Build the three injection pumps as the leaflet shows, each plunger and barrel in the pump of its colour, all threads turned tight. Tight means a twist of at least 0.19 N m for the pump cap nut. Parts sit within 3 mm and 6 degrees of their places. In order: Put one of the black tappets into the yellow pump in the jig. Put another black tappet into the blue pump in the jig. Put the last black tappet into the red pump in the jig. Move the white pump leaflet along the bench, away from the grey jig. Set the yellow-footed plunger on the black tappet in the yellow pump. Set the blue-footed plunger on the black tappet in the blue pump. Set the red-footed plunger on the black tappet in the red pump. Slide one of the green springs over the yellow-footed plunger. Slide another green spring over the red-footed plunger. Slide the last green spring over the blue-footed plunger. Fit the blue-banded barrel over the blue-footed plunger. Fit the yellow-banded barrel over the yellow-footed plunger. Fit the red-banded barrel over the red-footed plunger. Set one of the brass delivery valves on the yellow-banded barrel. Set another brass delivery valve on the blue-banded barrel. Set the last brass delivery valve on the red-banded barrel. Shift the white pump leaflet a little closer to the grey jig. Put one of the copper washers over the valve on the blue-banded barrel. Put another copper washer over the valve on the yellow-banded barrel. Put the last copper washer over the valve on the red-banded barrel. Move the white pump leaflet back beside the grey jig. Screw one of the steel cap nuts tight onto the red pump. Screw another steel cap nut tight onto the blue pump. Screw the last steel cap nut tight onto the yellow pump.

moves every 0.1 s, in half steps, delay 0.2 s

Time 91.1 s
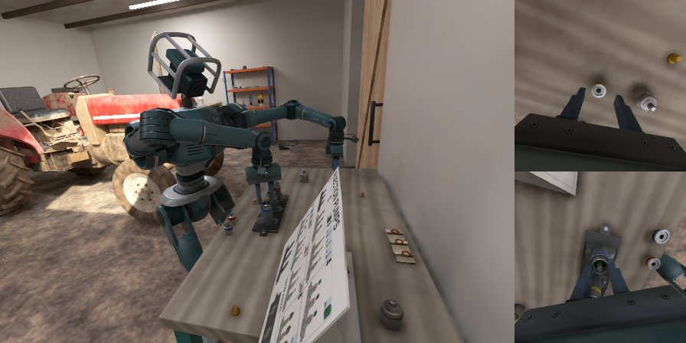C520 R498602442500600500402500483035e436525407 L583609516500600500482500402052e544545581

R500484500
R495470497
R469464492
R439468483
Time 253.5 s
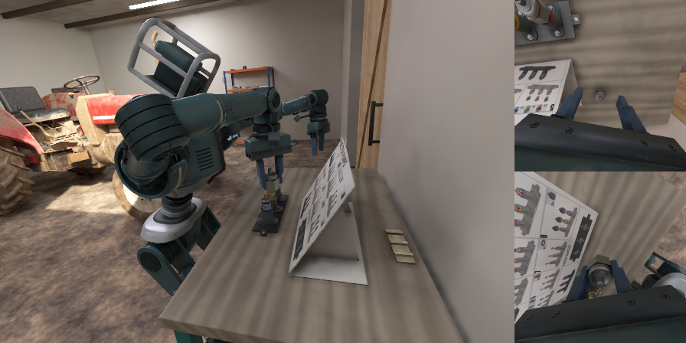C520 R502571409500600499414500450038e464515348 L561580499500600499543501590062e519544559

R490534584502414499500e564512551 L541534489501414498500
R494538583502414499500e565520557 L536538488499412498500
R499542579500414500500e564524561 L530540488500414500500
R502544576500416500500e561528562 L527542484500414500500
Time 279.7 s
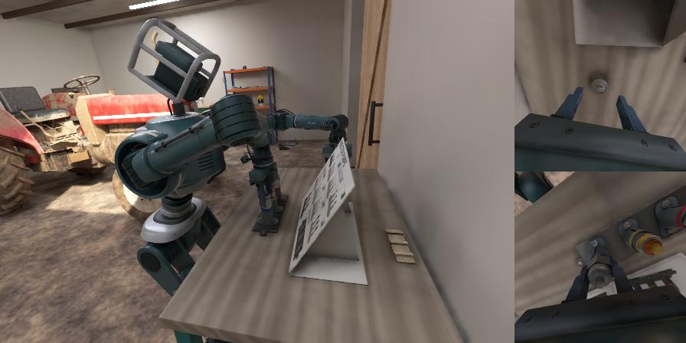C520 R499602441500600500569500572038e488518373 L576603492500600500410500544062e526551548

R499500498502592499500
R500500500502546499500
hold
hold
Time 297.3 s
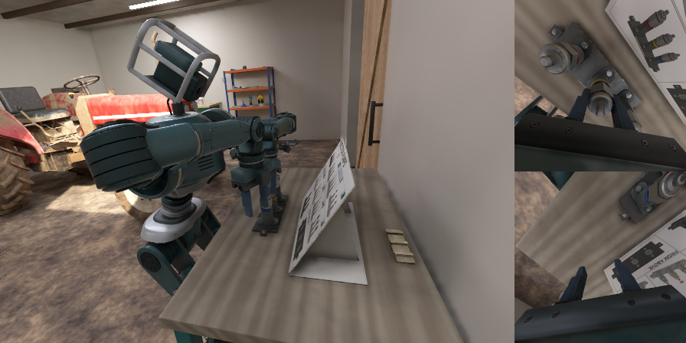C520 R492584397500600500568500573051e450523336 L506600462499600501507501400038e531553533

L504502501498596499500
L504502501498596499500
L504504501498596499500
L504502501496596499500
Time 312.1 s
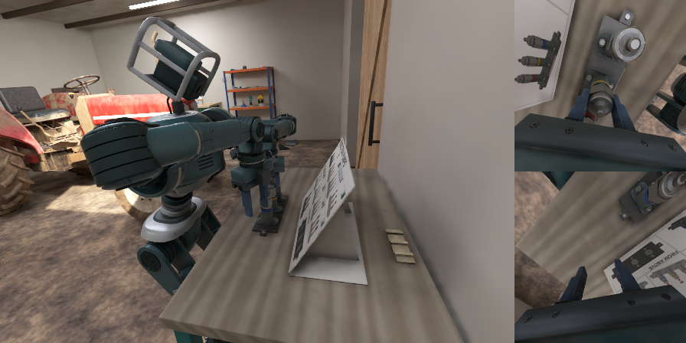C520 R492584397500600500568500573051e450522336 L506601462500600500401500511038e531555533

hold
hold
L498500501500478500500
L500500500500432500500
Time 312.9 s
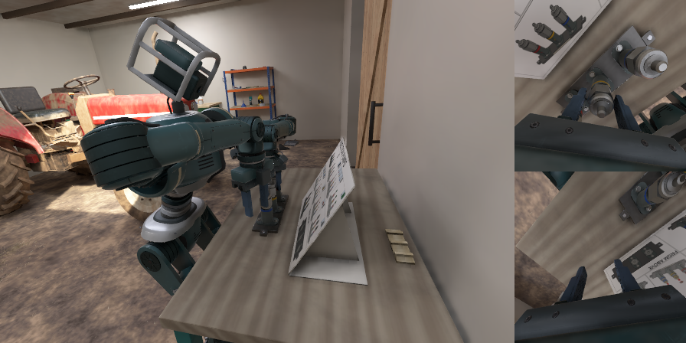C520 R492584397500600500568500573051e450522336 L506601462500600500420500440050e531556533

L500500500500382500500
L500500500500382500500
L500500500501382502500e499496498
L500500500501382502500
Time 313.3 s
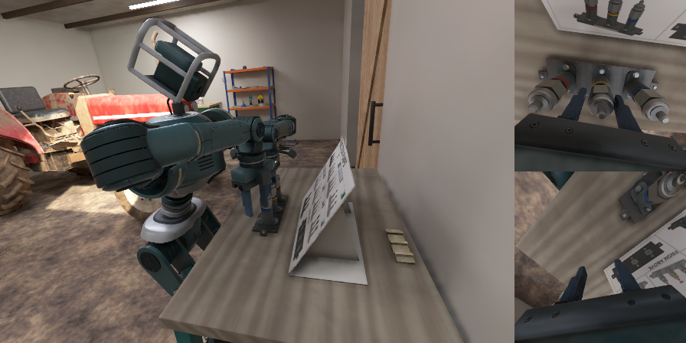C520 R492584397500600500568500573051e450523336 L506601462500600500494500400050e531556533

L500500500501382502500
L500500500501382502500
L500500500502382499500
L500500500502382499500
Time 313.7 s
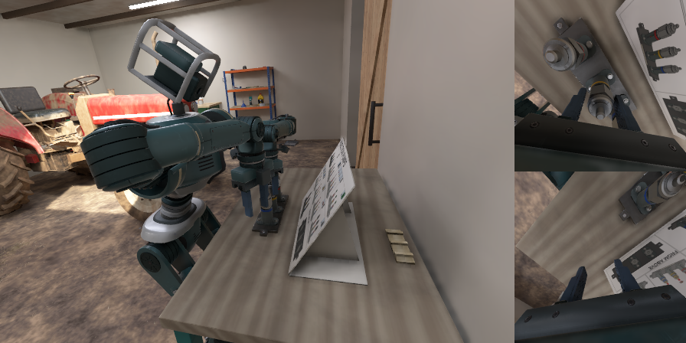C520 R492584397500600500568500573051e450523336 L506601462500600500573500432050e531556534

L500500500500382500500e499494498
L500500500501380502500
L500500500501382502500
L500500500500382500500
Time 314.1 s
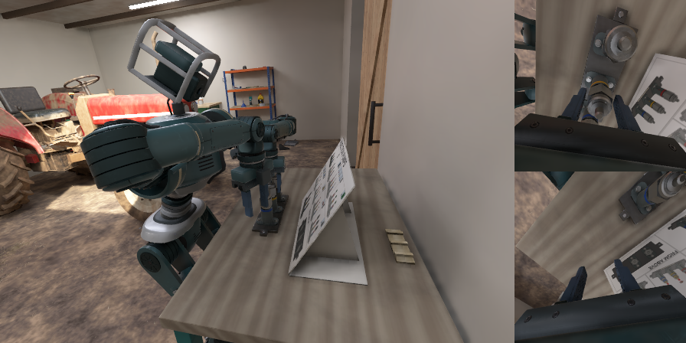C520 R492584397500600500568500573051e450523336 L506601462500600500599500512050e531555533

L500500500500382500500
L500500500501382502500
L500500500501384502500
L500500500502382501500e501496498
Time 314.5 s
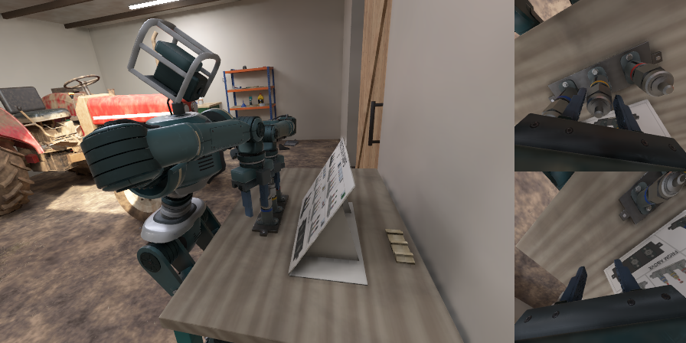C520 R492584397500600500568500573051e450523336 L506601462500600500563500577050e531556533

L500500500502382499500
L500500500500382500500
L500500500500404500483
L500500500501450502500
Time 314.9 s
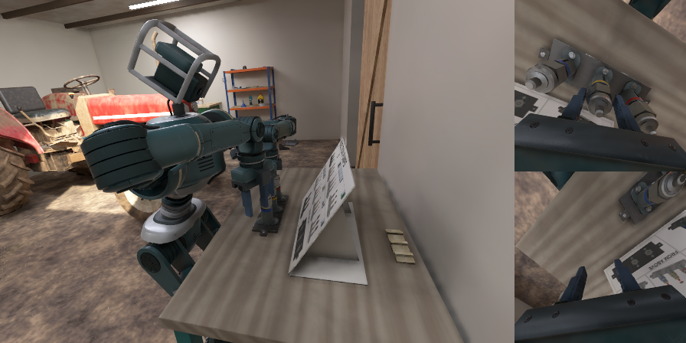C520 R492584397500600500568500573051e450523336 L506601462500600500482500598050e531556533

L499500498500486500500
hold
L500500500500522500500
L500500500500568500500
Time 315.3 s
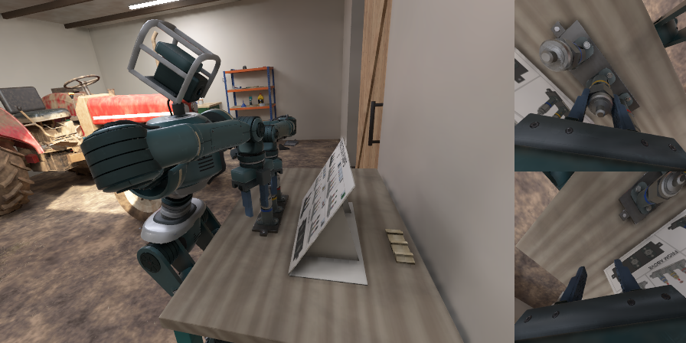C520 R492584397500600500568500573051e450523336 L506601462500600500460500592038e531556533

L500500500499604498500
L498500501499616498500
L499500502498618499500e499492502
L499500502498618499500
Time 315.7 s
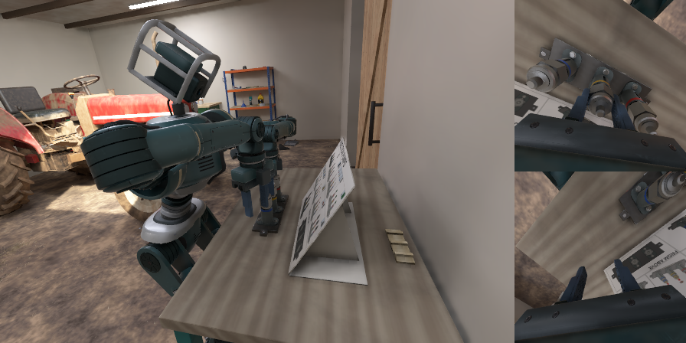C520 R492584397500600500568500573051e450523336 L506601462500600500524500597038e531556533

L499500502498618499500
L501500504498618501500
L501500504500620500500
L501500504500620500500
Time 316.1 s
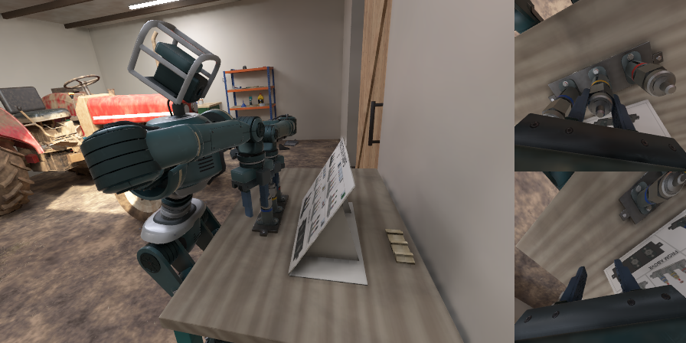C520 R492584397500600500568500573051e450523336 L506601462500600500589500545038e531556533

L501500504498618499500
L501500504498618499500e498496509
L503500503499618498500
L503500503499618498500
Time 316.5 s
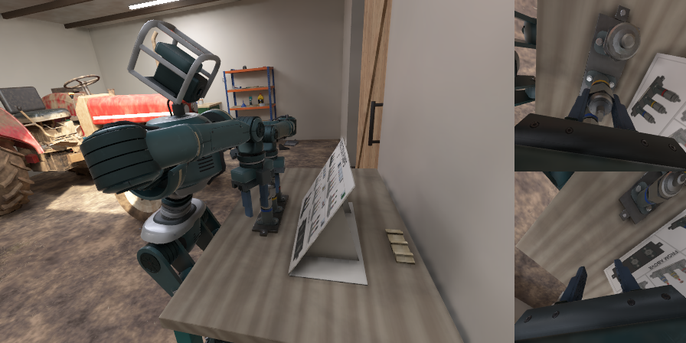C520 R492584397500600500568500573051e450523336 L506602462500600500592500460038e531556533

L503500503499618498500
L505500503499618498500
L505500503498620499500
L505500503498618499500
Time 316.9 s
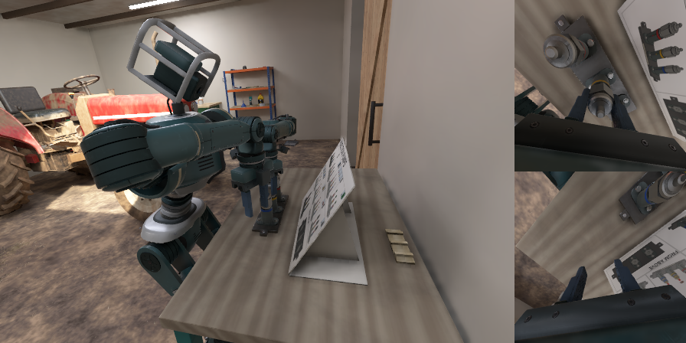C520 R492584397500600500568500573051e450523336 L506602462499600501528501404038e531556533

L505500503498618499500
L504500501498618499500e500494508
L504500501496618499500
L504500501496618499500
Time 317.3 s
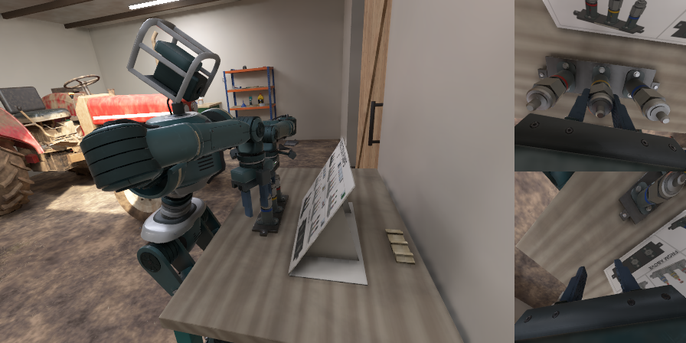C520 R492584397500600500568500573051e450522336 L506602462499600501444501417038e531555533

L504500499496618499500
L504500499498618499500
L502500499498596501500
L502500499498550501500
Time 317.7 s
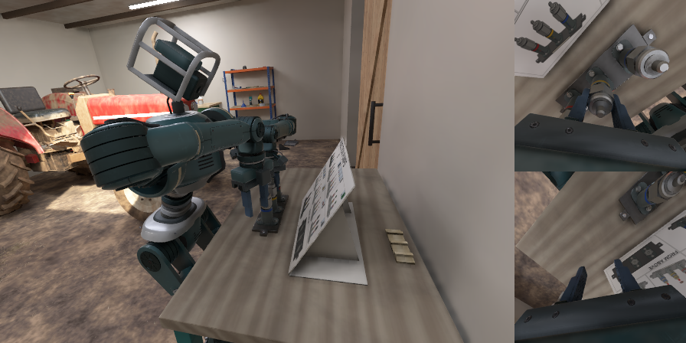C520 R492584397500600500568500573051e450522336 L506602462500600501400500499038e531555533

hold
hold
L502500499498500501512
hold
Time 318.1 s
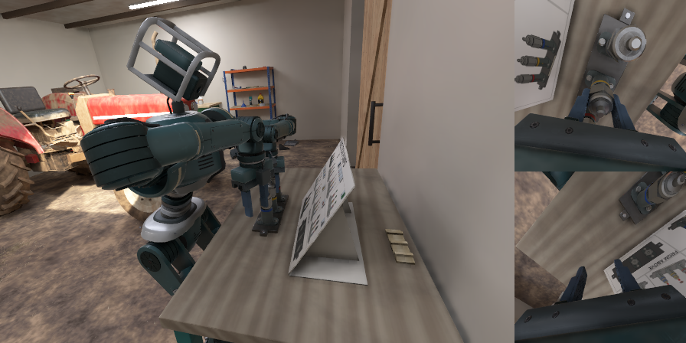C520 R492584397500600500568500573051e450522336 L506602462500600501401500512038e531555533

hold
hold
L498500501500494500500
L500500500500460500500
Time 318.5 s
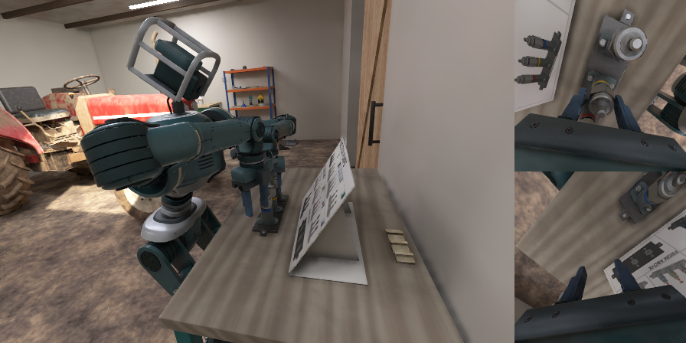C520 R492584397500600500568500573051e450522336 L506602462500600500401500512050e531555533

L500500500500418500500
L500500500501396502500e501496502
L500500500501392502500
L500500500501392502500
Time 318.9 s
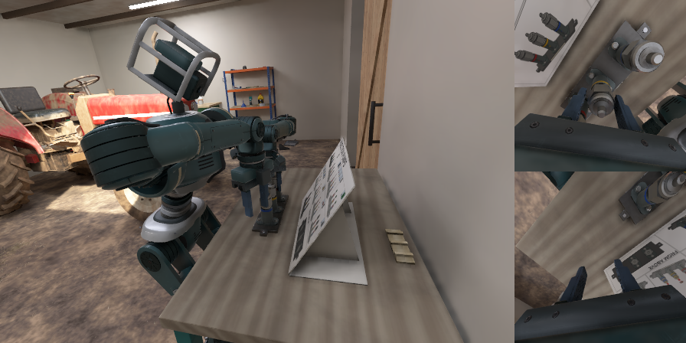C520 R492584397500600500568500573051e450522336 L506602462500600500407500462050e531555534

L500498500500392500500
L500500500502392499500
L500500500501392502500
L500500500501392502500
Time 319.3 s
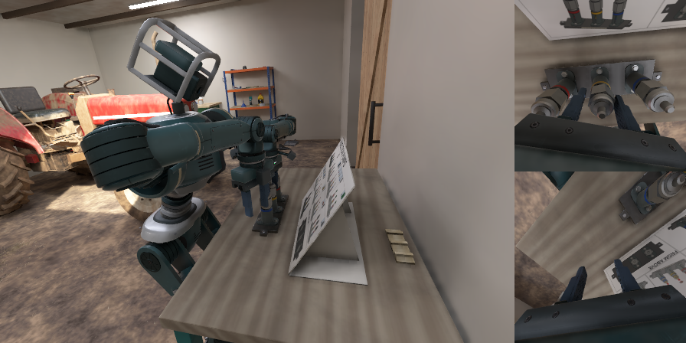C520 R492584397500600500568500573051e450523336 L506602462500600500472500404050e531555533

L500500500501390502500e500496500
L499500498500390500500
L500500500500392500500
L500500500501392502500
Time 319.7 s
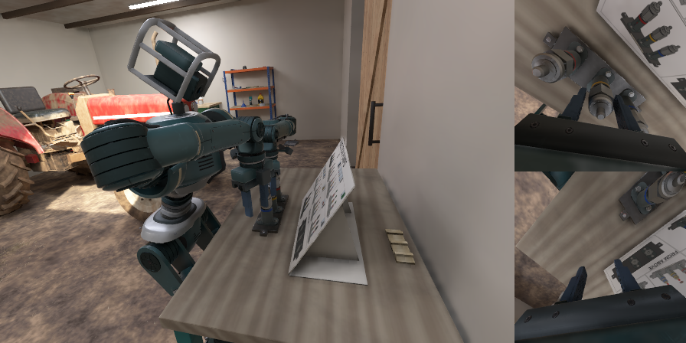C520 R492584397500600500568500573051e450523336 L506602462500600500550500414050e531555533

L500500500501392502500
L500500500500390500500
L500500500500390500500e500496500
L500500500501392502500
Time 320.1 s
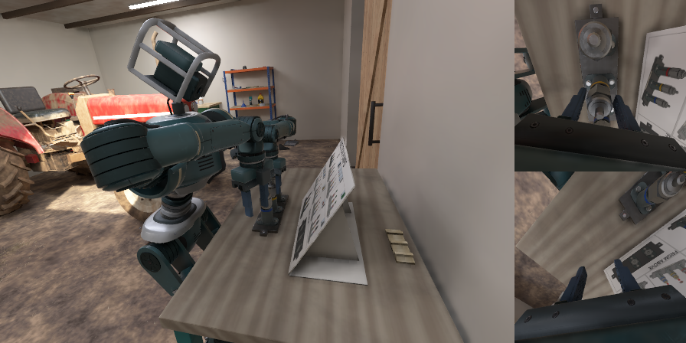C520 R492584397500600500568500573051e450523336 L506602462500600500594500467050e531556533

L500500500501390502500
L500500500502390501500
L500500500502392499500
L500500500500392500500
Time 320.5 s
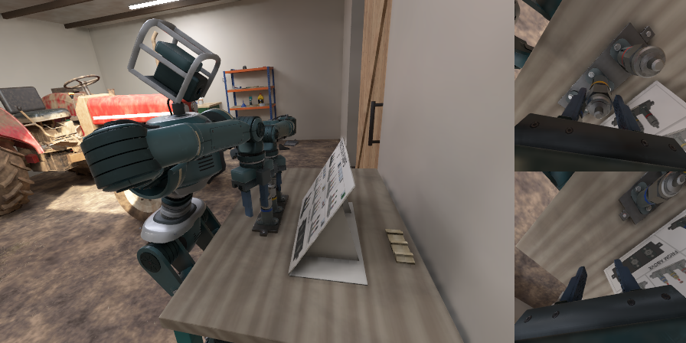C520 R492584397500600500568500573051e450523336 L506602462500600500589500545050e531556533

L500500500500392500500
L500500500501390502500e499494498
L500500500501390502500
L500500500501390502500
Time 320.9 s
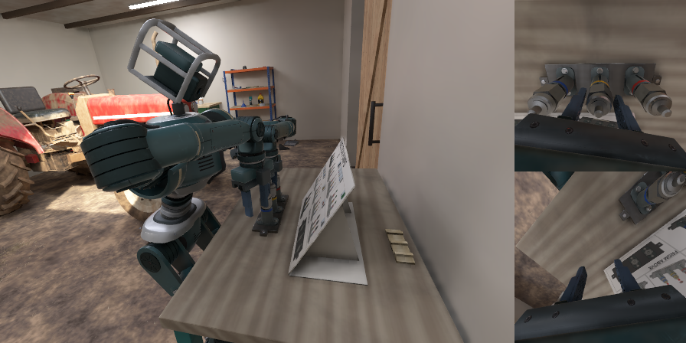C520 R492584397500600500568500573051e450523336 L506602462500600500520500598050e531556533

L500500500500396500500
L500500500500432500500
L500500500500474500500
hold
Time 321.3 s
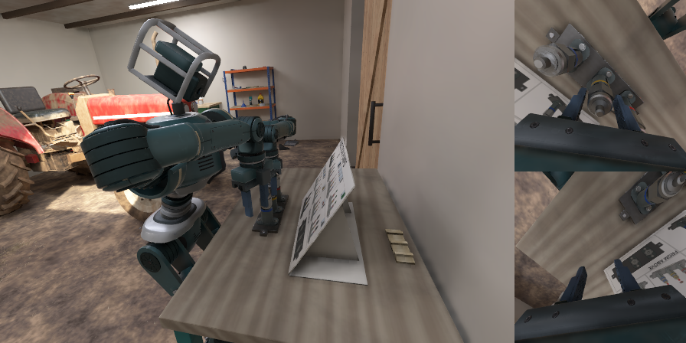C520 R492584397500600500568500573051e450523336 L506602462500600499461501592050e531556533

L500500500500500500483
hold
hold
hold
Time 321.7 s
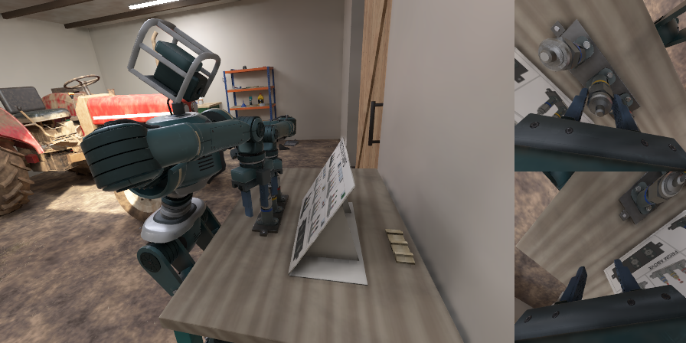C520 R492584397500600500568500573051e450523336 L506602462500600499460501592038e531556533

L498500501500506500500
L498500501500542500500
L498500501500584500500
L498500501500608500500
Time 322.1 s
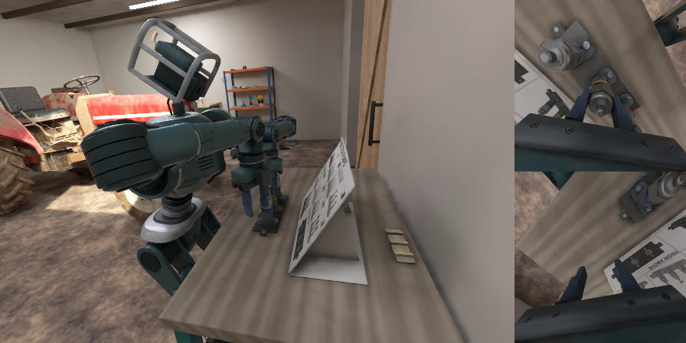C520 R492584397500600500568500573051e450523336 L507602462500600500471500596038e531556533

L499500502499614498500
L499500502499614498500
L499500502499614498500
L499500502498614501500e500494506
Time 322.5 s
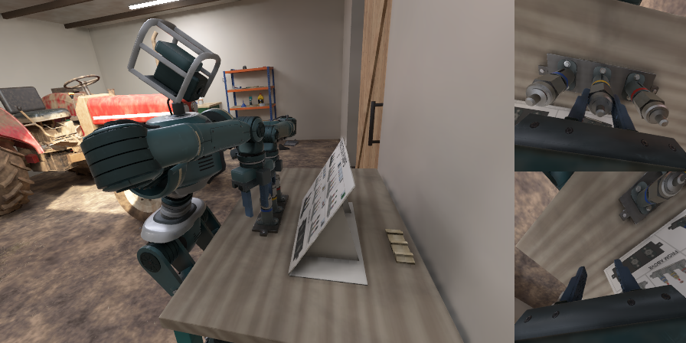C520 R492584397500600500568500573051e450523336 L506602462500600500558500582038e531556533

L499500504498614501500
L499500504498614501500
L501500504498614501500
L501500504500614500500
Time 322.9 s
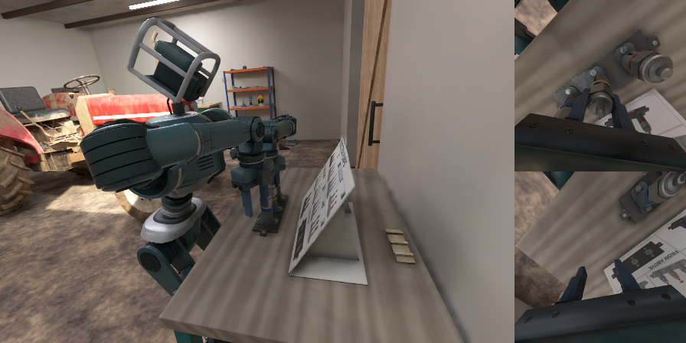C520 R492584397500600500568500573051e450523336 L506602461500600500599500512038e531556533

L502500506500614500500
L504500505499614498500
L504500505499614498500
L504500505499612498500
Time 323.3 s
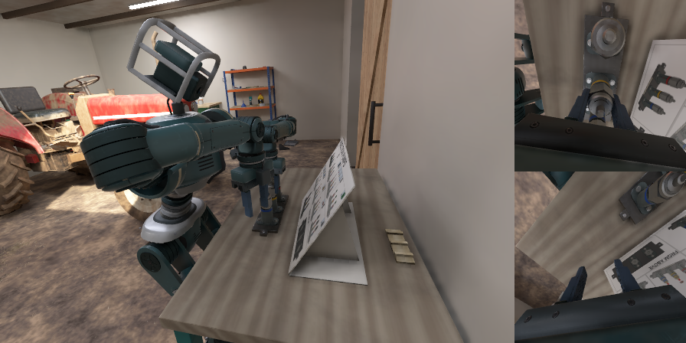C520 R492584397500600500568500573051e450523336 L506602462500600500582500442038e531556533

L505500503499610498500e501492502
L505500503499582498500
L505500503498550499500
L505500503498534499500
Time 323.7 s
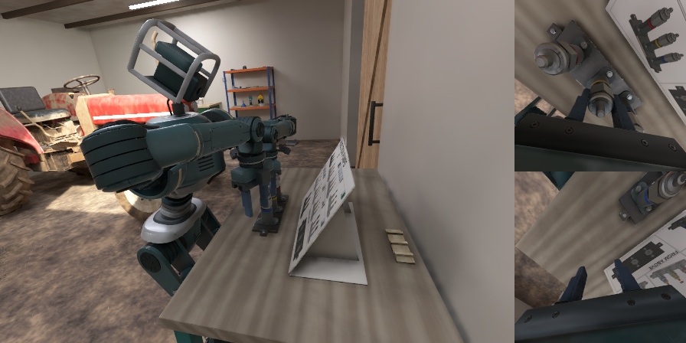C520 R492584397500600500568500573051e450523336 L506602462499600501518501402038e531555533

L505500503499530498500
L505500503499528498500
L505500503498528499500
L504500501498528499500
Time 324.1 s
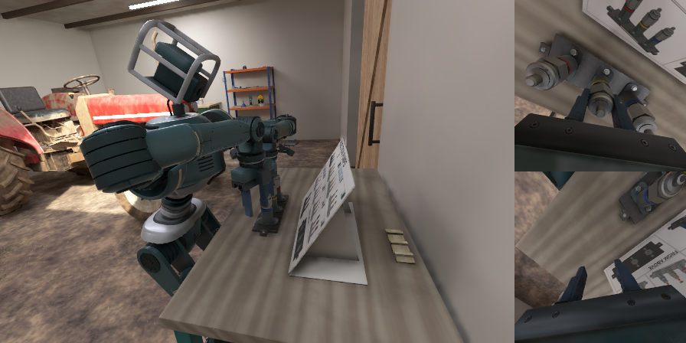C520 R492584397500600500568500573051e450523336 L506602462499600501499501400038e531555533

L504500501499528498500
L504500501499524498500
L504500501498516499500
L504500501498512499500
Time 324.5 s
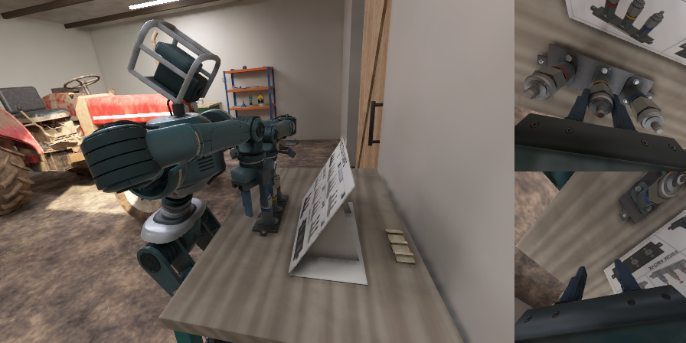C520 R492584397500600500568500573051e450523336 L506602462499600501481500402038e531555533

L504500501499512498500
L504500501499512498500
L500500500500498500500
hold
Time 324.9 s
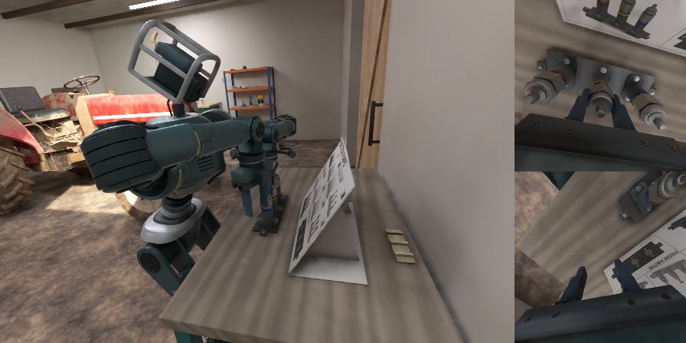C520 R492584397500600500568500573051e450523336 L506602462499600501473500404038e531555533

hold
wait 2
L500500500500500500513
hold
hold
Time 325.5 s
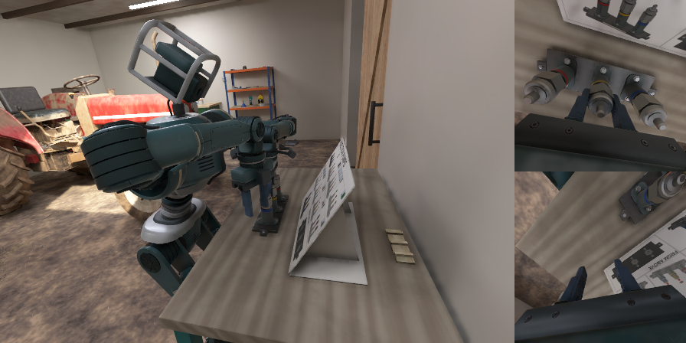C520 R492584397500600500568500573051e450523336 L506602462499600501476500403038e531556533

hold
L500498500
L500480500
L502458499
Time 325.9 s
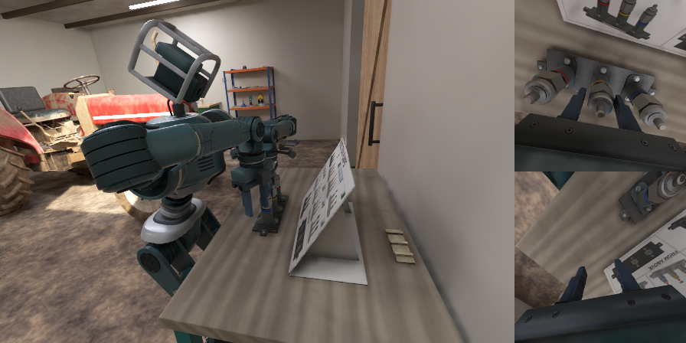C520 R492584397500600500568500573051e450523336 L506602462499600501476500403051e531555533

L502430499
L503408503
L509398512e493422512
L517400522e486418531
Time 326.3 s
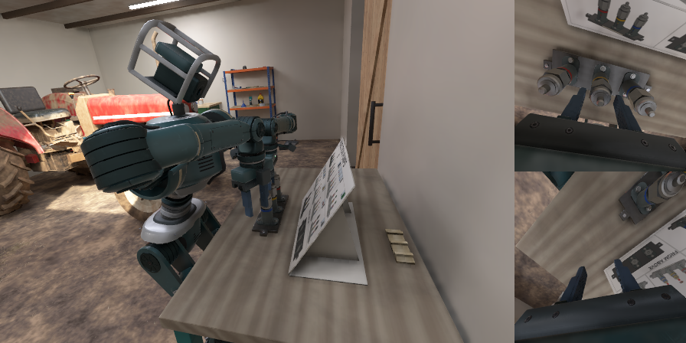C520 R492584397500600500568500573051e450523336 L506588462499600500476500403051e532548532

L530416542e472426557
L539434558499500498500e468456571
L536460556e472484564
L528484542e480498547
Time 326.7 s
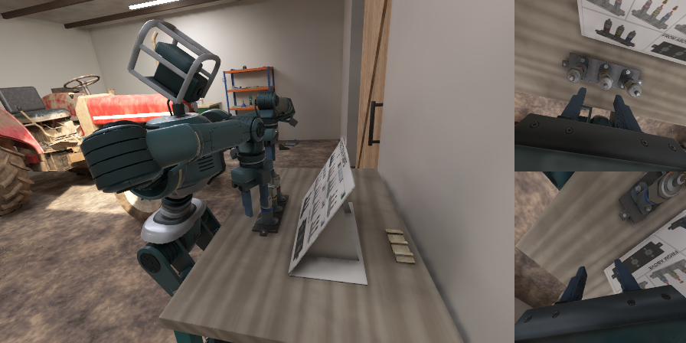C520 R492584397500600500568500573051e450523336 L512569471500600500476500403051e526533543

L517496522e487496527
hold
hold
hold
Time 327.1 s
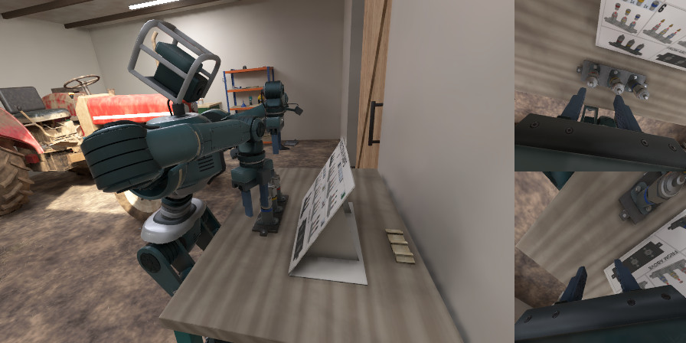C520 R492584397500600500568500573051e450523336 L515567477500600500476500403051e523533549

hold
hold
hold
hold
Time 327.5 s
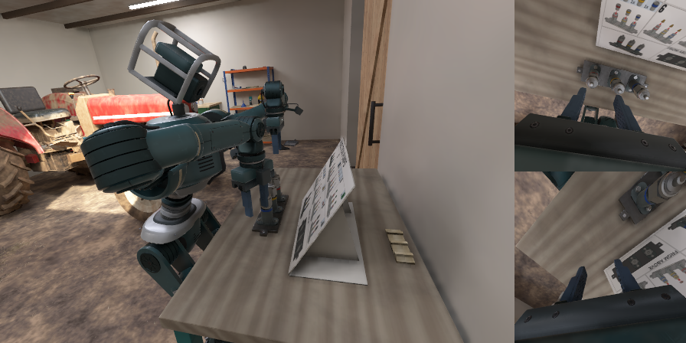C520 R492584397500600500568500573051e450523336 L515567477500600500476500403051e523532549

hold
hold
hold
hold
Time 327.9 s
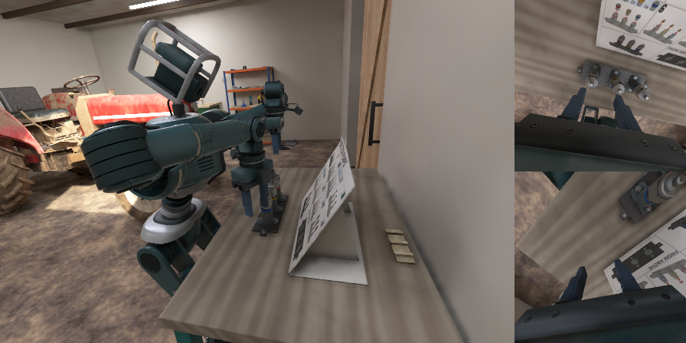C520 R492584397500600500568500573051e450523336 L515567477500600500476500403051e523532549

hold
hold
hold
hold
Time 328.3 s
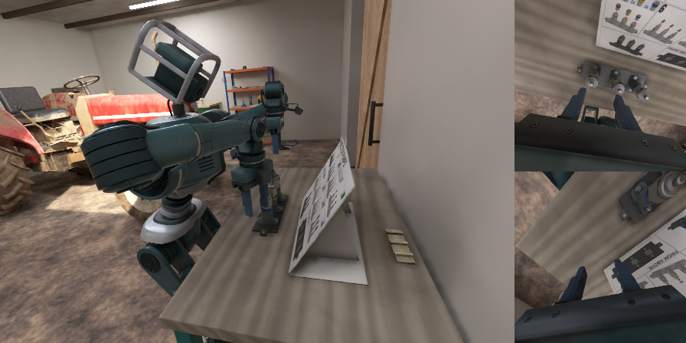C520 R492584397500600500568500573051e450523336 L515567477500600500476500403051e523532549

done
